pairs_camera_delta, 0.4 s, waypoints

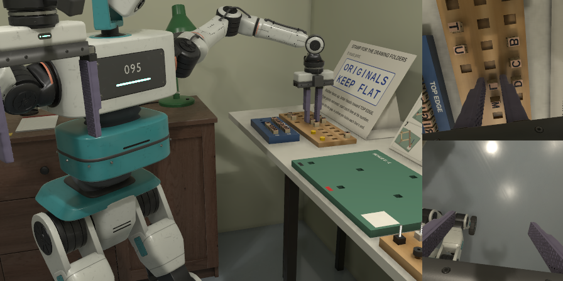R -233 -1 670, 3 94 33, -70 26 -67, 128. L 354 -78 1602, 3 94 33, 98 -10 19, 26. Base. Camera 500, -3 -94 -33

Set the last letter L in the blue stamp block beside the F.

L: position x=+0 y=-6 z=-2 grip=-26 | base forward=+0 left=+0 turn_left=+0.0
